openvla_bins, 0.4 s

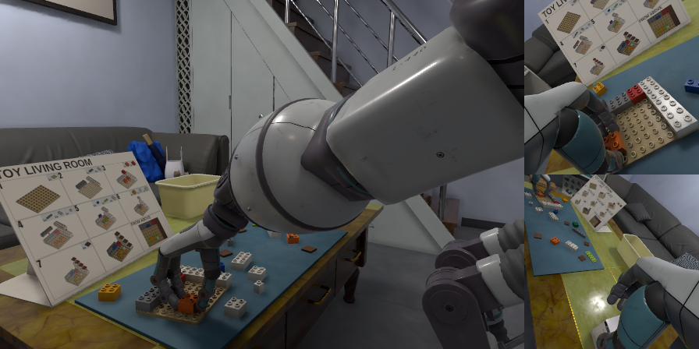R 377 -119 1340, -2 99 16, -98 2 -20, 50, tips 22 23 153, 30 93 155, 6 93 154. L -135 229 633, -3 98 18, 96 8 -27, 27, tips 21 -34 153, 34 -82 155, 9 -82 154. Camera 369, 1 -99 -16

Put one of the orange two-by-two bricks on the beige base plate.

128 128 128 128 128 128 106 128 128 128 128 128 128 128 128 128 126 129 127 128 128 128 27 128 128 128 128 128 128 128 128 128
